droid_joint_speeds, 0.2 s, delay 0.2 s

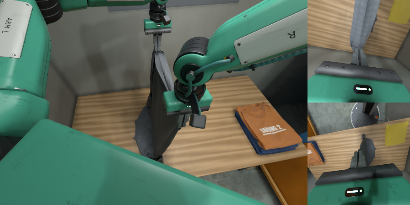R joints 138 5 -119 125 -47 52 -121, 331 13 1352, -9 -6 -99, -50 87 0, 3. L joints 108 32 -112 77 115 -85 70, 678 211 1349, -11 -5 -99, -50 87 1, 4. Torso joints 942. Base. Head 20 54. Camera 125 26 1723, 54 20 -82, 34 -94 0

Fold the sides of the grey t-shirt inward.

[-0.12, 0.13, -0.45, 0.14, -0.44, -0.31, -0.03, 0.94, -0.23, -0.35, -0.03, -0.37, -0.01, 0.15, -0.02, 1.00, 0.002, 0.000, 0.000, 0.00, 0.00, 0.00]
